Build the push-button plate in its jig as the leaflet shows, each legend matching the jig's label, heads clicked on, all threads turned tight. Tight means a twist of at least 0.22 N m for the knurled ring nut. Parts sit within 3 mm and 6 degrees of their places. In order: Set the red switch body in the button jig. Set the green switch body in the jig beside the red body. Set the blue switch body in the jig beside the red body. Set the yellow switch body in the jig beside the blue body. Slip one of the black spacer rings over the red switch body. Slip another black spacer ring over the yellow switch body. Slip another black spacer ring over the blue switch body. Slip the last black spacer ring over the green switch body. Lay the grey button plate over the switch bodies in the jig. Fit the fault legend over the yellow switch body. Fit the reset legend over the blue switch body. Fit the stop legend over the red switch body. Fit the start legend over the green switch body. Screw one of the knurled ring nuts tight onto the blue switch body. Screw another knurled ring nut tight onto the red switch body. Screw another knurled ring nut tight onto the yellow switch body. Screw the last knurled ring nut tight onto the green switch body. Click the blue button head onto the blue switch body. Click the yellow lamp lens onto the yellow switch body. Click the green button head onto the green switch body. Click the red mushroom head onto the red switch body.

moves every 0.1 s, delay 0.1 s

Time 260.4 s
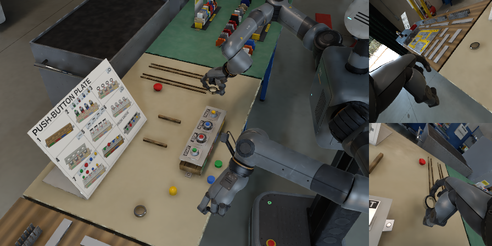C545 R532727526500600502425498566020t517521608i526570608m506545564r487542557e597662585 L524706376500600499569501572029t517485608i527423609m506456575r487460567e616654345

R495490456499463500500
R495490457499463500500
R494490458499464500500
R494493461499468500500
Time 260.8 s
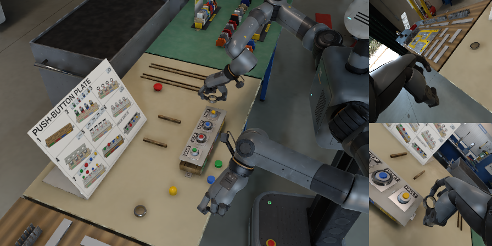C545 R531724510499600501403499523020t517521608i526570608m506545564r487542557e595661583 L524706376500600499569501572029t517485608i527423609m506456575r487460567e616654345

R495496466499472500500
R497500477499480500500
R498504487499489500500
R499505495
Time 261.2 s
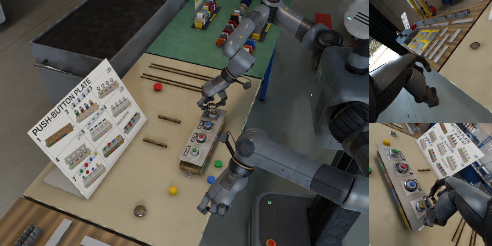C545 R528722495499600501402499481020t517521608i526570608m506545564r487542557e591662581 L524706376500600499569501572029t517485608i527423609m506456575r487460567e616654345

R500503499500499499500
R500501500
hold
hold
